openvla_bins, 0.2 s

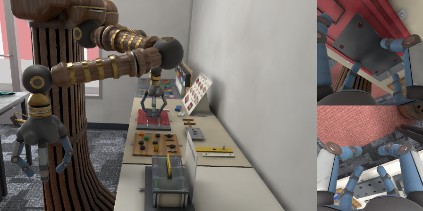R -349 197 821, -5 96 29, 93 -6 37, 60, tips 0 -40 179, 40 0 179, 0 40 179, -40 0 179. L -36 32 1840, -6 96 29, 100 5 6, 79, tips 0 47 178, 115 0 177, 0 -51 179, -115 0 177. Base. Camera 644, 5 -96 -29

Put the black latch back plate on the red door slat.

128 128 128 128 128 128 78 128 128 128 128 128 128 128 128 128 128 128 128 128 131 130 128 129 126 84 128 128 128 128 128 128 128 128 128 128 128 128 128 128 128
